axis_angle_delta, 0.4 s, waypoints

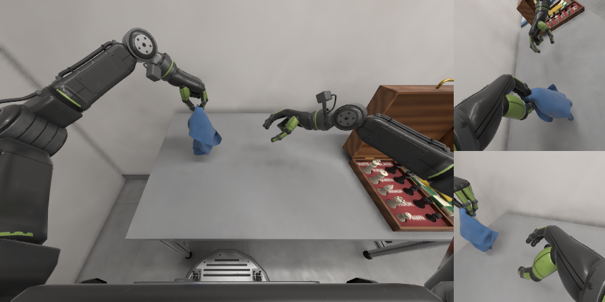R 512 -159 164, -11 71 -70, 99 16 0, 56, tips 15 11 124, 24 82 125, 6 83 125, -10 40 66, -21 39 59. L 558 105 226, 1 -1 -100, -33 94 -1, 0, tips 17 -44 122, 24 -56 125, 5 -54 124, -10 -43 56, -22 -42 51. Base. Head 0 49. Camera 101 -1 529, 66 0 -75, 0 -100 0

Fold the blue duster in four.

right position: 0.0 0.0 0.0; gripper: 5.7; thumb: 0.0 0.0 0.0; index: 0.0 0.0 0.0; middle: 0.0 -0.1 0.0; ring: 0.0 0.0 0.0; little: 0.0 0.0 0.0
left position: -1.0 -0.3 3.5; rotation: -0.17 0.03 0.98 2.4; thumb: 0.1 -1.7 -0.8; index: -0.3 1.3 -0.5; middle: 0.0 0.8 -0.4; ring: 0.0 0.0 0.0; little: 0.0 0.0 0.0
base: 0.0 0.0 0.0
